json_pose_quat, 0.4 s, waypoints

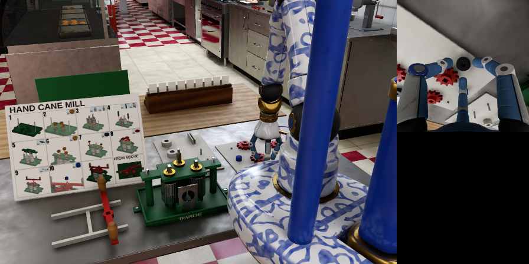R 358 -159 48, 0 0 -100, 15 99 0, 43, tips 0 -29 146, 25 14 147, -25 15 146. Base. Camera -417 630 689, 75 -49 -44, -55 -83 -1
{"arm": {"position": [0.358, -0.159, 0.048], "rotation": [0.001, -0.075, -0.997, 0.002], "gripper": 0.043, "thumb": [0.000, -0.029, 0.146], "index": [0.025, 0.014, 0.147], "middle": [-0.025, 0.015, 0.146]}, "base": [0.000, 0.000, 0.000]}

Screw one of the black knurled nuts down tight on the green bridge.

{"arm": {"position": [0.360, -0.157, 0.027], "rotation": [0.000, -0.076, -0.997, 0.003], "gripper": 0.025, "thumb": [0.000, -0.019, 0.146], "index": [0.016, 0.009, 0.147], "middle": [-0.017, 0.010, 0.146]}}
